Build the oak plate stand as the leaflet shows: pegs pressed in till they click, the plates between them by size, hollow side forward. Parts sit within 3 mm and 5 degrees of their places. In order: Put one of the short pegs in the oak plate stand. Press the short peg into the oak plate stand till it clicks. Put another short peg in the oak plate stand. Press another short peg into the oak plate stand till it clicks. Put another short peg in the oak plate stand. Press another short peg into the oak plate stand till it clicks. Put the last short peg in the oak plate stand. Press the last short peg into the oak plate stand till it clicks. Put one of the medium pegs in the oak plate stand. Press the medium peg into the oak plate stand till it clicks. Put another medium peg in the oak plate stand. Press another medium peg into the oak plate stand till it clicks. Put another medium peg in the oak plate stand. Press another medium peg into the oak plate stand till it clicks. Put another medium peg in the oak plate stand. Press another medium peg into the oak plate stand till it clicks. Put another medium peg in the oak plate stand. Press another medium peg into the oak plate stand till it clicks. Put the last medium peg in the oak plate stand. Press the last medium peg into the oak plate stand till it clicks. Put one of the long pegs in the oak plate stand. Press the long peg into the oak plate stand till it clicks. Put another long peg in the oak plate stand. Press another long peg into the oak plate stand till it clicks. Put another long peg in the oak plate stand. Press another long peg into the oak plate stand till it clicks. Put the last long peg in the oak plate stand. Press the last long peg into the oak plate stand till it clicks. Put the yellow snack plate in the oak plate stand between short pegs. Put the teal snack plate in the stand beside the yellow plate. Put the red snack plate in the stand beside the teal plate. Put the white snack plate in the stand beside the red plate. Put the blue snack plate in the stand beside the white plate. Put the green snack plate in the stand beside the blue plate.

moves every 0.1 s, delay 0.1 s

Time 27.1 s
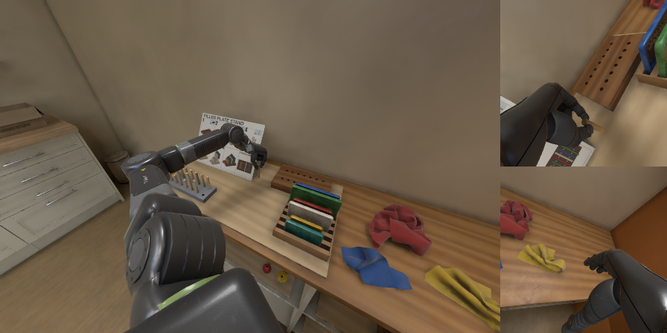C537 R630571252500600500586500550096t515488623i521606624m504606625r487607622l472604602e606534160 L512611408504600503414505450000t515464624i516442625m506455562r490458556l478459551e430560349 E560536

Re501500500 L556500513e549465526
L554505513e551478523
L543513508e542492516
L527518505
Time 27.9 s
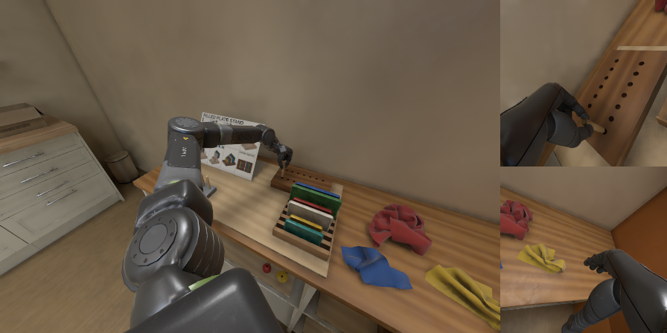C537 R630571252500600500586500550096t515488623i521606624m504606625r487607622l472604602e605534160 L537617414505600503414505450000t515464624i516442625m506455562r490458556l478459551e452549359 E560536

hold
hold
hold
L499498498
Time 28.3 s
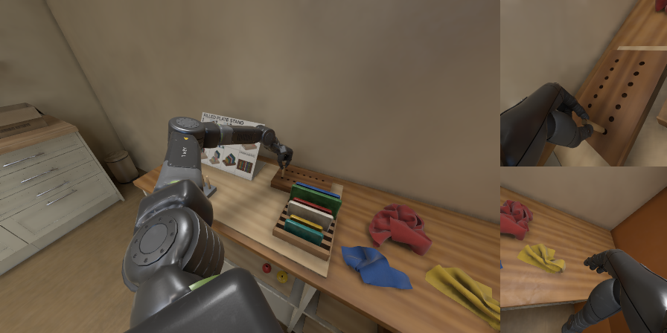C537 R630571252500600500586500550096t515488623i521606624m504606625r487607622l472604602e605534160 L537617414505600503414506450000t515464624i516442625m506455562r490458556l478459551e452549359 E560536

L498497497
hold
hold
hold
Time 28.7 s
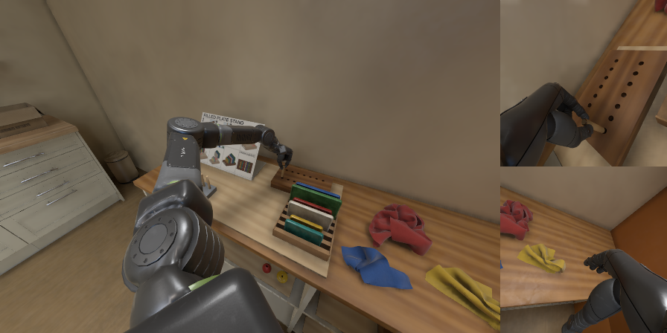C537 R630571252500600500586500550096t515488623i521606624m504606625r487607622l472604602e605534160 L537617414505600503414506450000t515464624i516442625m506455562r490458556l478459551e451549359 E560536

L500499499
L500500500499500500500
L500504500
L500508499
hold
L500502498
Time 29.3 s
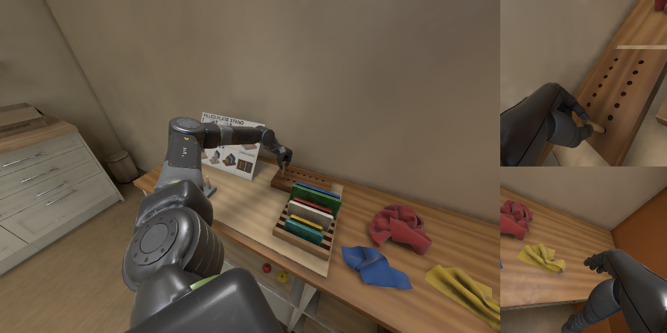C537 R630571252500600500586500550096t515488623i521606624m504606625r487607622l472604602e605534160 L537619414505600502414505450000t515464624i516442625m506455562r490458556l478459551e452550359 E560536

hold
hold
L500500499
L500502499t502489496i502511496r500499500
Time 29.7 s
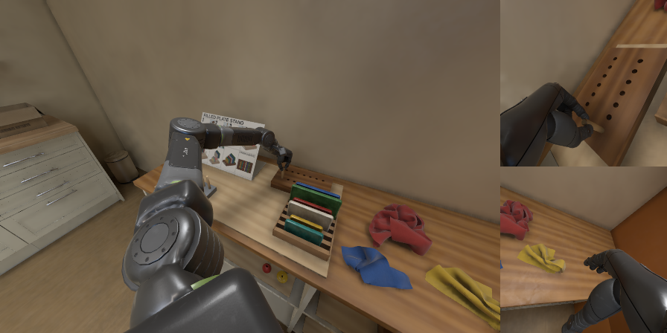C537 R630571252500600500586500550096t515488623i521606624m504606625r487607622l472604602e605534160 L537620414505600502414505450000t515464624i516442625m506455562r490458556l478459551e452550359 E560536

Lt501496499i501504499
Lt500501500i500499500r500501500
Lt500501500r500501500
Lt500502500i500498500
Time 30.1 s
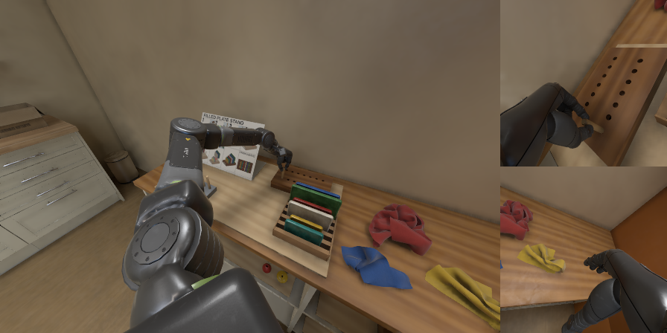C537 R630571252500600500586500550096t515488623i521606624m504606625r487607622l472604602e605534160 L537620414505600502414505450003t515465625i516440626m506455562r490458556l478459551e453550359 E560536

Lt500502500i500498500
Lt500506500i499495500m500500502r500500501l500501501
Lt500505500i499496500r500502503l500501503
Lt500503500m500501507r500501506
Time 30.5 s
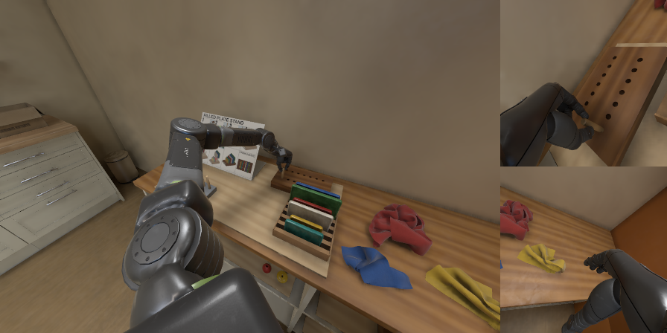C537 R630571252500600500586500550096t515488623i521606624m504606625r487607622l472604602e605534160 L537621414505600502414505450008t515469625i516437626m506455563r490458557l478459551e453550359 E560536

Lm500503506l501501506
L500496499m500501507r500500503l500500504
L499487499m500500505r500500502l500500502
L500478499r500500502l500500502
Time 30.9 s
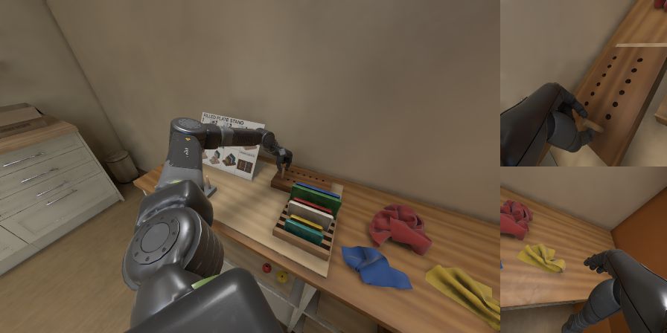C537 R630571252500600500586500550096t515488623i521606624m504606625r487607622l472604602e605534160 L537620414505600502414505450010t515471624i515435626m507457571r490460562l478460557e452550359 E560536

L501478499500500501500m500500502r500500502
L504484500499500503500r500500502
L508492503498500504500r500500502l501500501
L512496505499500504500
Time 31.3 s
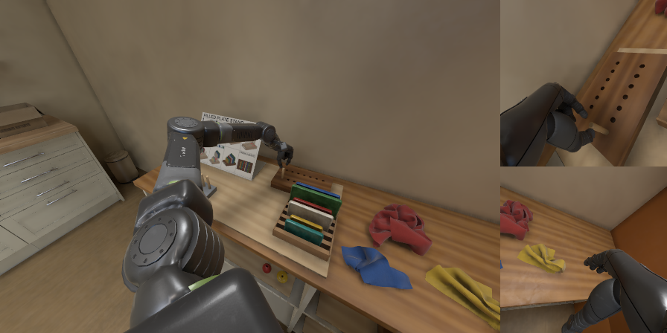C537 R630571252500600500586500550096t515488623i521606624m504606625r487607622l472604602e606534160 L537613415503600501414503450010t515471624i515435626m507457574r490460565l478460558e454548359 E560536

L510502504l500501501
L505505501500500501500l500501501
L500509500
L498510499
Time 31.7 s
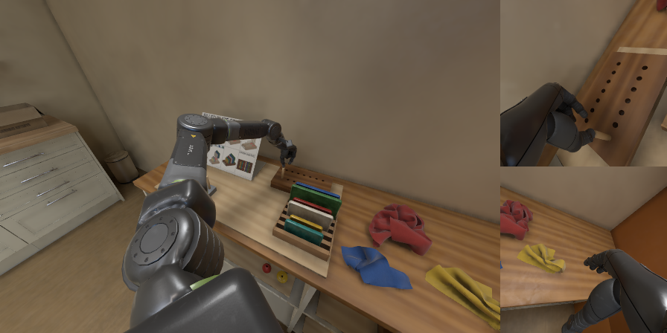C537 R630571252500600500586500550096t515488623i521606624m504606625r487607622l472604602e605534160 L540615416500600500414500450010t515471624i515435626m507457574r490460566l479461560e458548360 E560536

L497514499
L496516498
L496514499
L495515499
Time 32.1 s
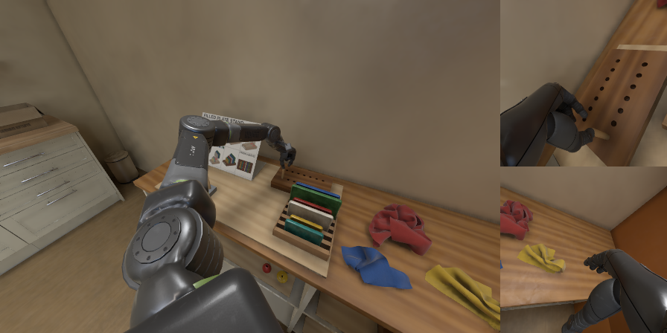C537 R630571252500600500586500550096t515488623i521606624m504606625r487607622l472604602e606534161 L540618417500600500414501450008t514469624i515435626m507457574r490460566l479461560e459549361 E560536

Lt501502501
hold
L498510500t501503501
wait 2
L496501500t501503501
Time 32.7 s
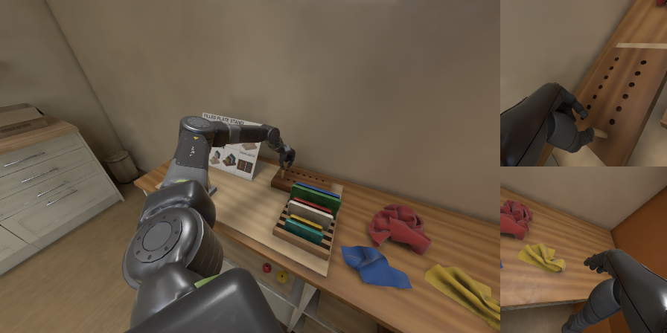C537 R630571252500600500586500550096t515488623i521606624m504606625r487607622l472604602e606534161 L540619417500600500414500450009t515470624i515435626m507457574r490460566l479461560e459550361 E560536

L491492500
L476484500500498500500
L460478498501495499500
L445482496501494499500t500499500
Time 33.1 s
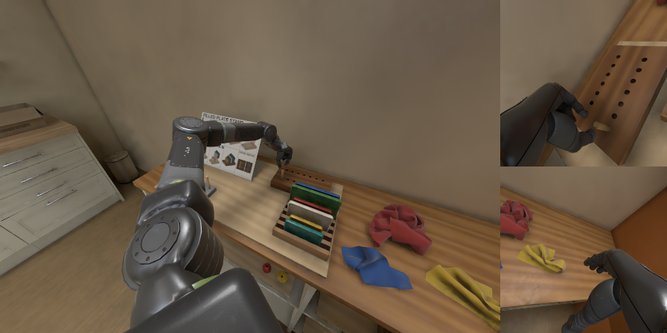C537 R630571252500600500586500550096t515488623i521606624m504606625r487607622l472604602e605534160 L531615416500600500415500447011t516472625i515435626m507457574r490460566l479461560e449550358 E560536

L440487495501494499500
L439492496500494499500
L440493498500493500500
L440493498500493500500
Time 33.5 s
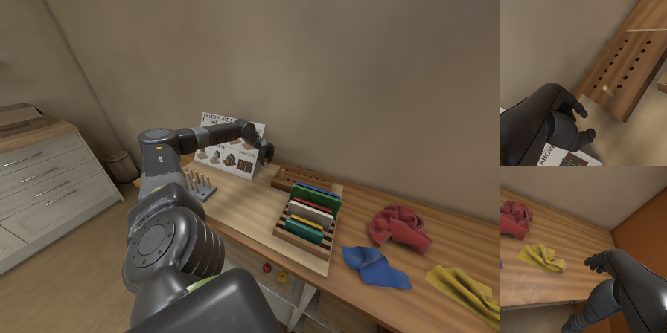C537 R630571252500600500586500550096t515488623i521606624m504606625r487607622l472604602e606534160 L509611415501600501420502440010t516471625i515435626m507457574r490460566l479461560e431556350 E560536

L440492498500493500500
L440492497500494500500e466521470
L439493497501494500500t499500500
L440493497501494500500
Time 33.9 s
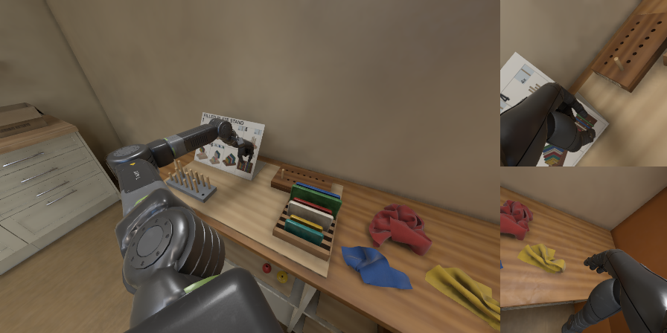C537 R630571252500600500586500550096t515488623i521606624m504606625r487607622l472604602e606534160 L486609415502600502425503434010t515471625i515435626m507457574r490460566l479461560e418564339 E560536

L439494498500493500500
L441492498500493500500
L439493498500493500500e482511474
L440493497501494500500e485512476
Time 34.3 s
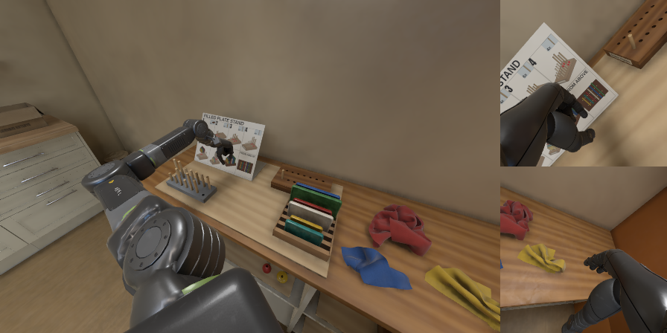C537 R630571252500600500586500550096t515488623i521606624m504606625r487607622l472604602e606534160 L462607414502600503432503427010t515471625i515435626m507457574r490460566l479461560e409568328 E560536

L441493498500494499500
L441492498500494500500
L440492498500493500500
L440493498501493500500
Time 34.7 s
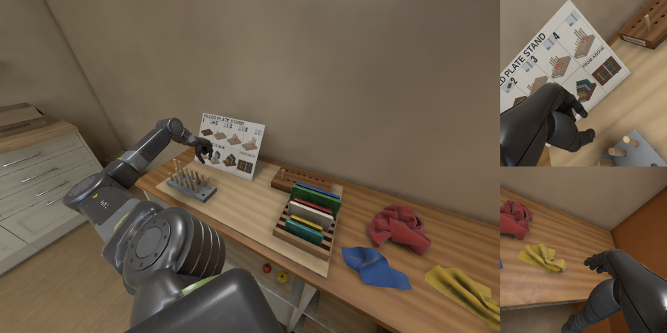C537 R630571252500600500586500550096t515488623i521606624m504606625r487607622l472604602e606534160 L439604414503600503438504422010t515471625i515435626m507457574r490460566l479461560e405571321 E560536

L441493498501494500500
L440492498501494500500e496500493
L441493498500493500500e498499496
L444498498500493500500
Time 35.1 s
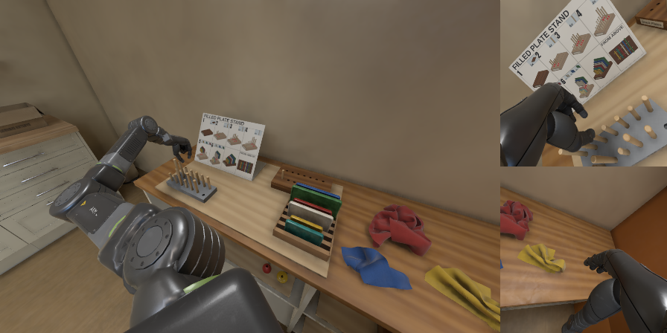C537 R630571252500600500586500550096t515488623i521606624m504606625r487607622l472604602e606534160 L416602413503600505445506417010t515471625i515435626m507457574r490460566l479461560e403571317 E560536

L449504498500494500500
L465512499
L483517499501498501500
L497514500
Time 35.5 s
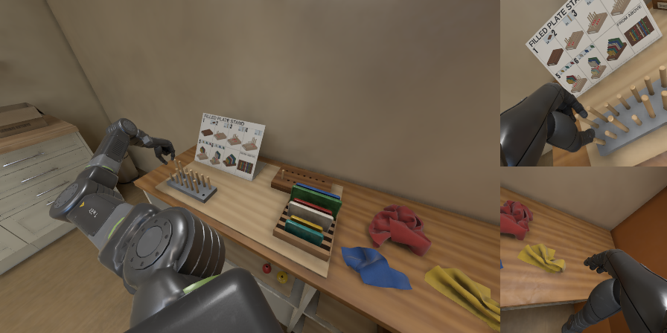C537 R630571252500600500586500550096t515488623i521606624m504606625r487607622l472604602e606534160 L401606413503600505450506414010t515471625i515435626m507457574r490460566l479461560e403571318 E560536

hold
L502499500500500500500
hold
hold
hold
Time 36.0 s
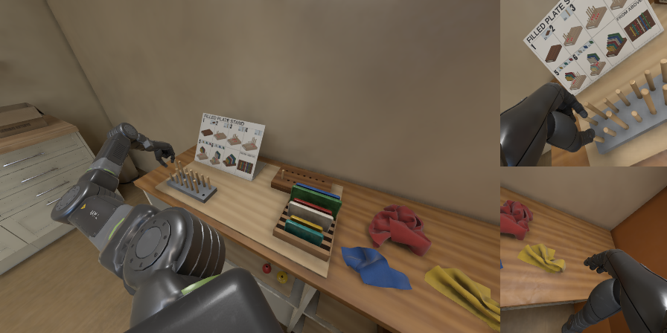C537 R630571252500600500586500550096t515488623i521606624m504606625r487607622l472604602e606534160 L401608413503600505450506413010t515471625i515435626m507457574r490460566l479461560e403572317 E560536

hold
hold
hold
L502499500
L503499500
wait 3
L503505500
L504513500
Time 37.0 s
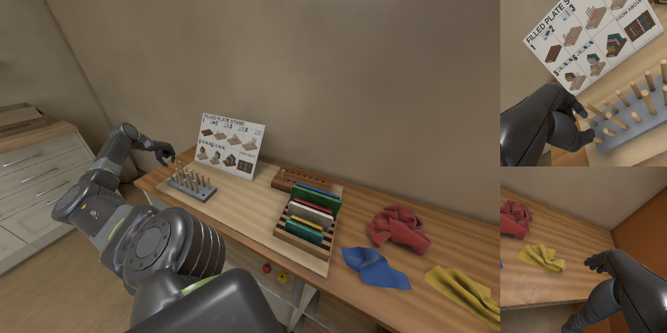C537 R630571252500600500586500550096t515488623i521606624m504606625r487607622l472604602e606534160 L401608413503600505450506414010t515471625i515435626m507457574r490460566l479461560e403572317 E560536

L503526500
L502534500
L501536500
L501532499
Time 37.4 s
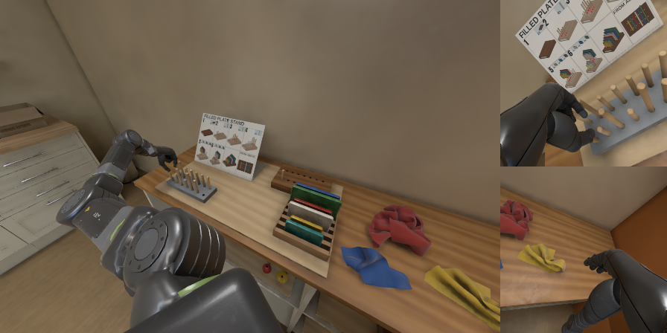C537 R630571252500600500586500550096t515488623i521606624m504606625r487607622l472604602e606534160 L402619413503600505450506413010t515471625i515435626m507457574r490460566l479461560e405578317 E560536

L501523499
L501515499t500496500i500504500
L502508500t500494500i500506500
L501504499t500494500i501506500
